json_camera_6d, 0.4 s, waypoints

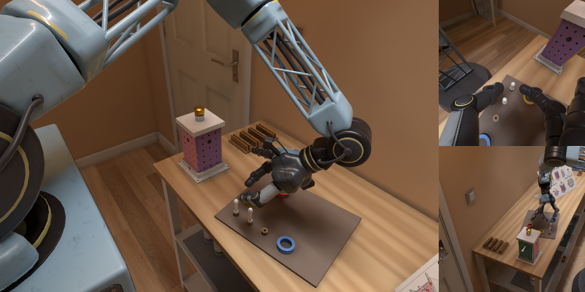R 79 111 759, -67 43 60, 30 -59 75, 30, tips 0 -28 176, 30 125 157, 0 25 178, -30 124 157. Base. Camera 1474, -3 -82 -57
{"arm": {"position": [0.079, 0.111, 0.759], "rotation": [-0.683, -0.681, -0.266, 0.295, -0.590, 0.752], "gripper": 0.030, "thumb": [0.000, -0.028, 0.176], "index": [0.030, 0.125, 0.157], "middle": [0.000, 0.025, 0.178], "ring": [-0.030, 0.124, 0.157]}, "base": [0.000, 0.000, 0.000]}

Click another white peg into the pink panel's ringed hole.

{"arm": {"position": [0.089, 0.140, 0.760], "rotation": [-0.647, -0.694, -0.315, 0.273, -0.596, 0.755], "gripper": 0.031, "thumb": [0.000, -0.028, 0.176], "index": [0.030, 0.125, 0.157], "middle": [0.000, 0.025, 0.178], "ring": [-0.030, 0.124, 0.157]}, "base": [0.000, 0.000, 0.000]}
